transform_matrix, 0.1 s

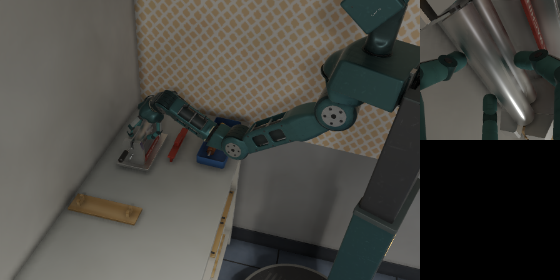R 731 101 95, 40 16 -90, -76 61 -23, 61, tips 0 -38 153, 33 19 153, -34 20 153. Base. Camera -179 921 1025, 46 -63 -62, -79 -61 5
matrix: -0.515 -0.757 0.402 0.731 -0.773 0.613 0.164 0.101 -0.371 -0.226 -0.901 0.095; gripper: 0.061; thumb: 0.000 -0.038 0.153; index: 0.033 0.019 0.153; middle: -0.034 0.020 0.153
base: 0.000 0.000 0.000

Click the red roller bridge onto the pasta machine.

matrix: -0.515 -0.757 0.402 0.727 -0.773 0.613 0.165 0.100 -0.371 -0.226 -0.901 0.102; gripper: 0.058; thumb: 0.000 -0.037 0.153; middle: -0.033 0.019 0.153
